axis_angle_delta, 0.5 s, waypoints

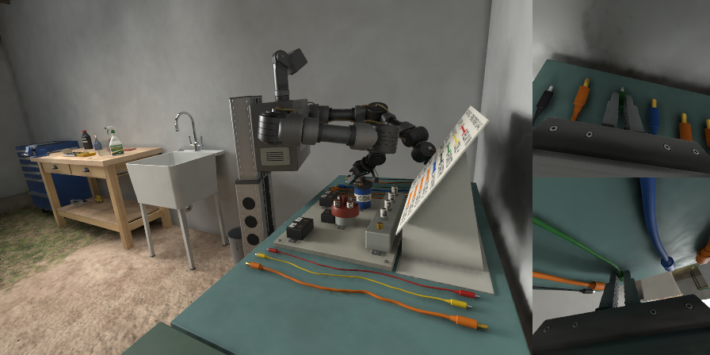R 324 176 816, -55 44 -71, -62 -78 0, 10. L 766 61 816, 68 -18 -71, -26 -97 0, 10. Base. Camera 338 -1223 1237, -30 92 -26, 95 28 -9

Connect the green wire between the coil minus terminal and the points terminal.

right position: -0.6 -7.8 9.2; rotation: -0.38 -0.70 0.60 32.6; gripper: 0.0
left position: -8.4 5.7 10.7; rotation: 0.22 0.96 0.16 25.7; gripper: 0.0
base: 0.0 0.0 0.0
